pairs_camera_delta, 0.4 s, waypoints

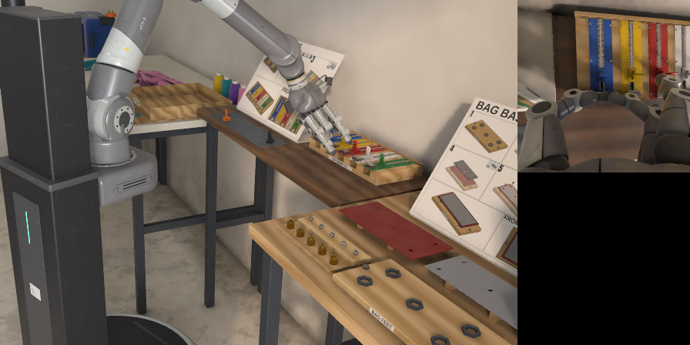R 186 -103 1679, 41 81 41, 40 24 -88, 16, tips 0 -22 158, 30 95 176, 0 17 161, -30 103 173. Camera 1406, 5 -93 -37

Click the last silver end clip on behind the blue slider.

position x=+0 y=-1 z=+0 grip=+13 thumb thumb_x=+0 thumb_y=-5 thumb_z=+0 index index_x=+0 index_y=+14 index_z=-7 middle middle_x=+0 middle_y=+8 middle_z=+0 ring ring_x=+0 ring_y=+10 ring_z=-7
